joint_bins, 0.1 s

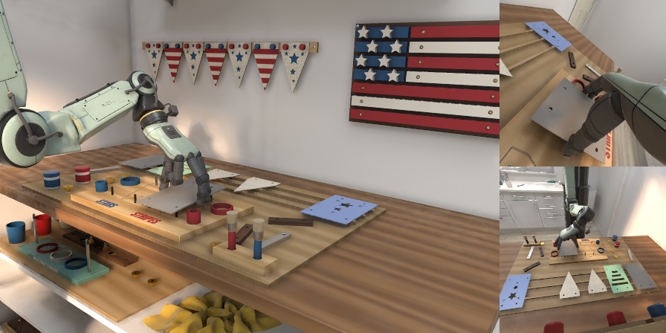R joints -37 6 101 -39 -110 90, 484 142 62, 1 0 -100, 41 -91 1, 115, tips 20 -12 148, 30 124 149, 8 124 150, -14 49 72. Torso joints 717. Base. Camera 159 -825 380, 45 86 -24, 89 -45 2

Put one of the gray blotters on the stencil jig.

128 128 127 128 129 129 226 128 128 128 128 128 128 128 128 128 128 128 128 128 128 128 128
